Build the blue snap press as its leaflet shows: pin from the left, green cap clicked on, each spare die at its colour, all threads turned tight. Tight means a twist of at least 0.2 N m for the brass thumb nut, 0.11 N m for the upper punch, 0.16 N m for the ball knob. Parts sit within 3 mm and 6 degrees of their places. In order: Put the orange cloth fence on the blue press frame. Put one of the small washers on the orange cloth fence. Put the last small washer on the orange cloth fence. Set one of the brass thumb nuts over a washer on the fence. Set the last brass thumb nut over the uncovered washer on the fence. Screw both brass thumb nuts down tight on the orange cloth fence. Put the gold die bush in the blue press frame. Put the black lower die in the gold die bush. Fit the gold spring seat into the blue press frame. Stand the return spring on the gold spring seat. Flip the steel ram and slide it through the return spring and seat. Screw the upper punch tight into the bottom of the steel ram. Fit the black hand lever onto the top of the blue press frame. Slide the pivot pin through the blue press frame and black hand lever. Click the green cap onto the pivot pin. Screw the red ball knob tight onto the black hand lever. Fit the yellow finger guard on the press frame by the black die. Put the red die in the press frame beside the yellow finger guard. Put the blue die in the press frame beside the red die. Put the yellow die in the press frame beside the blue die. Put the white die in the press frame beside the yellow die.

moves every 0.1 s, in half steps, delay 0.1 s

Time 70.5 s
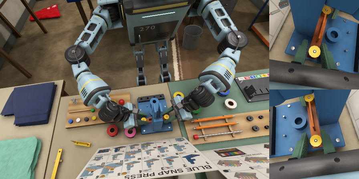C557 R499676313571570509513500401029e420621373 L523677314431570484477500597030e606627384

R479502494 L525500509
R497500489 L507500514
R515500490 L485500508
R526502497 L473500499
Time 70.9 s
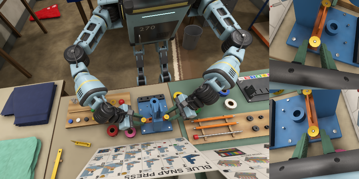C557 R496676311571570510513501401029e421621372 L526677316431570483477500597029e610626386

R532500498 L464500496
R533498501 L464500496
R521498508 L480500488
R507498514 L496500484
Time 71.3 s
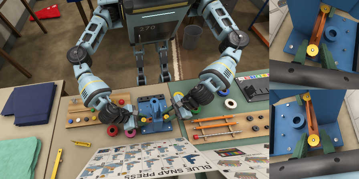C557 R502677312570570511513501401029e423621371 L520677314431571483476501597029e604626384

R487500511 L515500492
R472502503 L527500499
R465504501 L537500500
R466504501 L534500503
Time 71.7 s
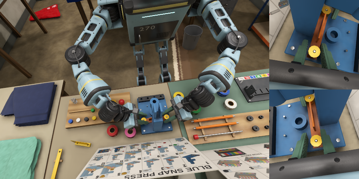C557 R499676313571570509513500401030e420621373 L523677314431570484477500597030e606627385

R477502494 L525498509
R493502488 L507500514
R515502490 L485500508
R525502499 L475500500
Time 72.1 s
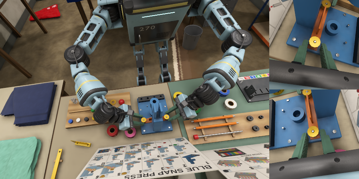C557 R496676311571570510513501401029e421622372 L526677316431570483476500597029e610627386

R534500499 L466500497
R537500502 L464500496
R525500509e501492498 L478500490
R510500515 L493500486
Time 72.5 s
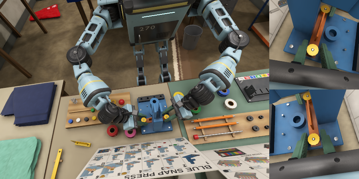C557 R502676312570570510514501401029e423621371 L521677314431571483476501597029e604627384

R485500510 L513502491
R472500503500498500500 L525500499500496500500e523494506
R466504497502492501500 L534500505498478499500e549478509
R465508493503484503500 L529500506498460499500e558466514
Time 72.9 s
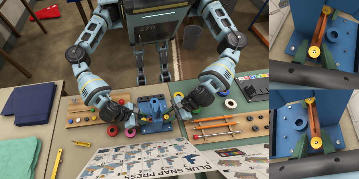C557 R501675313571569510515499401030e422621371 L523677314431570482474500597029e608625385

R473510493503484505500 L512500501500456500503
R502500501499484502503 L495500495501458498500
R514500504500488500500 L491498494500470500500
R508498500500494500500 L494498498499486502500
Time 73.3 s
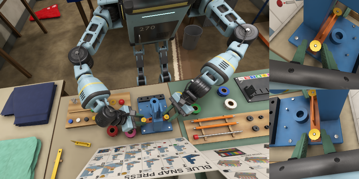C557 R498676313569570519527500404032e427622370 L524677314440571462446500584032e612616385

R502500501500498500483 L498500499500496500482
hold
hold
L503500497
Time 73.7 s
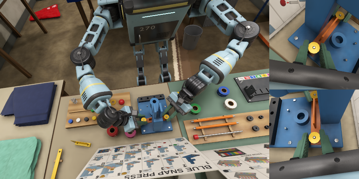C557 R499676313569570520528500404025e428622369 L523677314441570460444500583024e611616384

R500502500502508501500 L503500497500508500500
R500500500502524501500 L501500498500524500500
R501502498500538500500 L500500500500538500500e493548504
R499502498499548502500 L500500500498548499500e479562502
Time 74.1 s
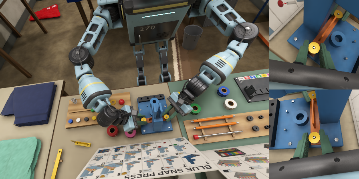C557 R499676312570570513517500402025e421621372 L523677314437571467454500589024e611621385

R499502496502556501500 L499498502498554499500e459560499
R497500497502558499500 L499498502499558502500
R497500497501556498500 L499498502499556502500
R498498499500548500500 L499498502498550501500
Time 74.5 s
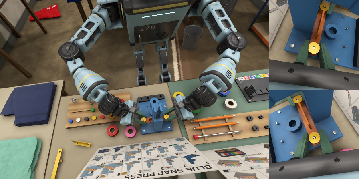C557 R499676312569570484477501403024e411615377 L523677315430571494491500600023e599629383

R500498500500528500500 L501498502498532501500
R499498502
L500498500499506502500
R499498502502502499500
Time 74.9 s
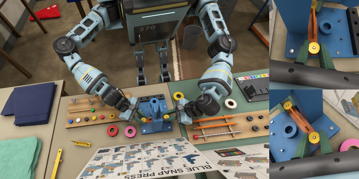C557 R499677311565571473461500408023e410612377 L523677315430571505507500600023e593629382

hold
hold
R499498502502514499500e503472497
R500498500502524499500
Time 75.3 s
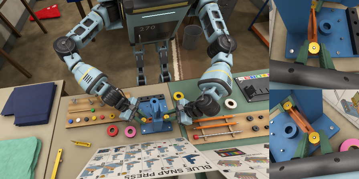C557 R499677311565571472460501408023e411609377 L523677315429571506508500600023e593629382

R499498502500528500500
R499498502500526500500e517448492
R499498502502518499500
hold
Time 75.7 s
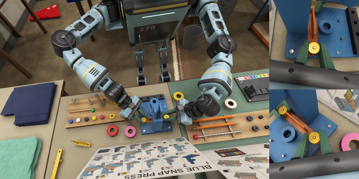C557 R499677311559570461444500417023e413601375 L523677315429571506508500600023e593629382

hold
R499498504502504501511
hold
R499496502500502500500
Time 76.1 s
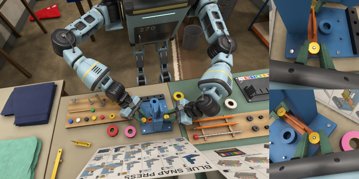C557 R499677311558571460442501418034e413600375 L523677315429571506509500600023e593629381

L500498500
R501500498
R499502498501494502500
R496502499501484502500
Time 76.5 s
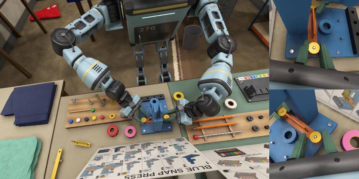C557 R499676311558571460442501418034e413600375 L523677315429571506509500600023e593629381

R496502499501478502500
R496504501501468504500
R496502501501458504500e492570506
R493502502501452502500
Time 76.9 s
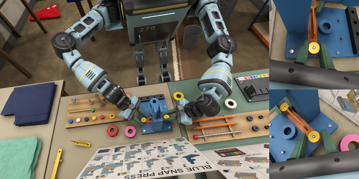C557 R498677311563573473460501408034e411611376 L523677315429571507509500600023e592629382

R489502501500446500500
R491502502499440496500
R493500502500448494500
R495500503499462496494
